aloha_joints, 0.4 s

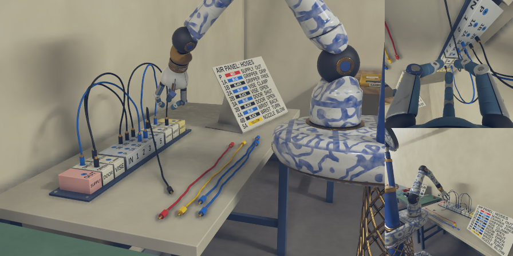R joints -18 27 -14 111 -44 29 59, 577 -53 216, 37 -40 -84, 87 -17 47, 24, tips 0 -20 147, 17 10 147, -17 10 147. Torso joints 595. Base. Camera 110 1279 530, 27 -92 -27, -96 -27 -3
[-0.318, 0.468, -0.250, 1.945, -0.769, 0.508, 1.027, 0.17, 0.000, -0.020, 0.147, 0.017, 0.010, 0.147, -0.017, 0.010, 0.147, 0.595, 0.000, 0.000, 0.000]

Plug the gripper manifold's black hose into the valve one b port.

[-0.255, 0.509, -0.095, 1.778, -0.443, 0.767, 0.962, 0.17, 0.000, -0.019, 0.146, 0.017, 0.010, 0.147, -0.018, 0.010, 0.147, 0.595, 0.000, 0.000, 0.000]
